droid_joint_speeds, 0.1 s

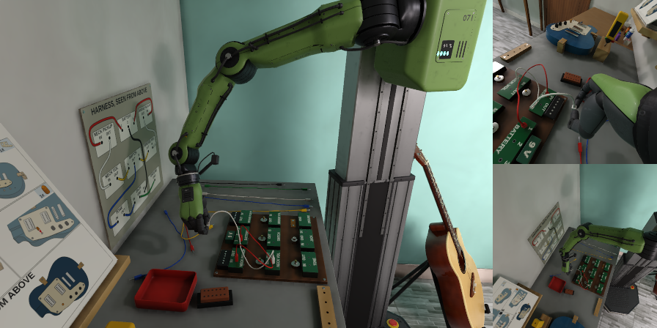R joints -63 60 56 40 80, 39 -577 905, -10 28 -95, 96 -22 -17, 0, tips 18 35 106, 19 54 108, 6 45 62, -10 43 56. Torso joints 901. Base. Camera 795 -584 1412, -91 15 -38, 17 99 -2

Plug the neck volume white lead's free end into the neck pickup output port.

[0.10, -0.09, -0.30, 0.87, 0.24, 1.00, 0.010, 0.021, -0.010, 0.005, -0.020, -0.010, 0.000, 0.000, 0.000, 0.000, 0.000, 0.000, 0.000, 0.000, 0.000, 0.00]
